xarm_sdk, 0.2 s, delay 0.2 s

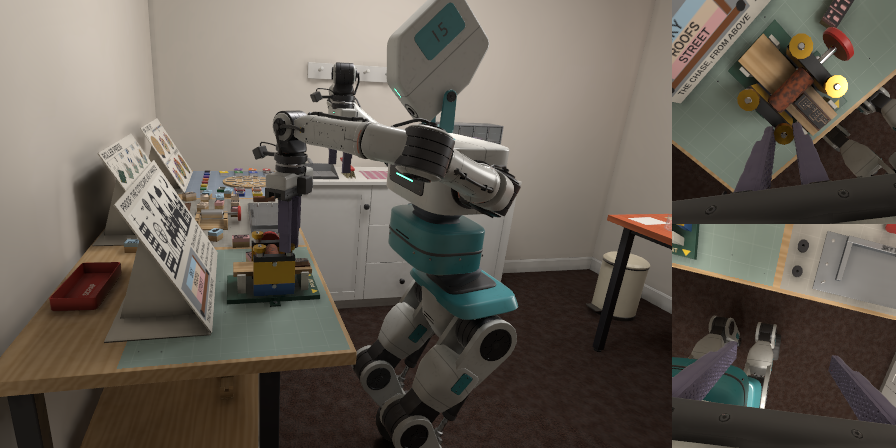R 261 -217 1082, 0 0 -100, 0 -100 0, 128. L 483 137 972, 0 0 -100, -65 -76 0, 25. Base. Camera 676 1054 1327, -30 -90 -31, -95 29 5
right.set_servo_cartesian([261.3, -216.5, 1081.9, -179.9, -0.1, -0.1])
right.set_gripper_position(850)
left.set_servo_cartesian([483.4, 136.7, 971.6, 180.0, 0.0, -40.4])
left.set_gripper_position(165)
base.move(0.0, 0.0, 0.0)

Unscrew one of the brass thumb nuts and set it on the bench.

right.set_servo_cartesian([261.4, -216.5, 1081.8, -179.9, 0.0, -0.1])
left.set_servo_cartesian([483.3, 136.6, 971.7, 180.0, 0.0, 14.7])
left.set_gripper_position(0)
